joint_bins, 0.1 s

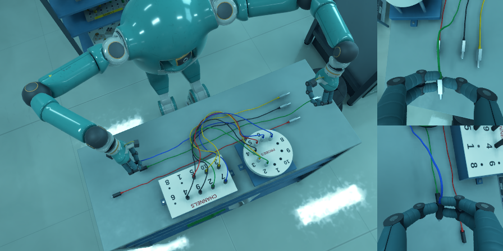R joints 87 100 -46 113 107 -71 42, 512 -305 73, 25 29 -92, 97 -11 22, 6, tips 0 -13 129, 12 9 130, -12 11 131. L joints 84 98 -44 88 112 -83 17, 546 415 80, 18 -29 -94, -98 -6 -17, 6, tips 0 13 129, 12 -8 130, -12 -11 131. Torso joints 334. Base. Camera 863 -158 1121, -37 8 -93, 37 93 -7

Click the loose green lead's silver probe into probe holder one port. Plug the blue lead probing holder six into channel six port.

126 127 130 119 140 134 120 0 128 129 127 128 127 128 128 127 128 132 121 131 117 136 124 127 0 128 127 128 128 129 128 128 129 127 128 128 128 128
